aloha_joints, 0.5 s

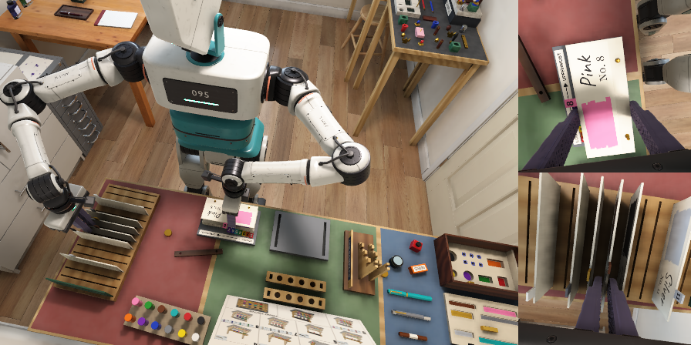R joints 76 60 -85 100 -98 84 -47, 458 -323 76, 0 0 -100, 100 -5 0, 10. L joints 98 36 -115 128 -98 70 1, 324 127 74, 0 -1 -100, -100 1 0, 79. Torso joints 386. Base. Camera 743 226 1032, -53 -4 -85, -16 99 5
[1.704, 0.637, -2.001, 2.228, -1.707, 1.223, 0.013, 0.62, 1.323, 1.043, -1.485, 1.740, -1.714, 1.469, -0.825, 0.08, 0.386, 0.000, 0.000, 0.000]

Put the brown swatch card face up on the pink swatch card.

[1.655, 0.624, -2.029, 2.205, -1.770, 1.198, 0.023, 0.54, 1.323, 1.044, -1.484, 1.741, -1.714, 1.470, -0.825, 0.02, 0.386, 0.000, 0.000, 0.000]
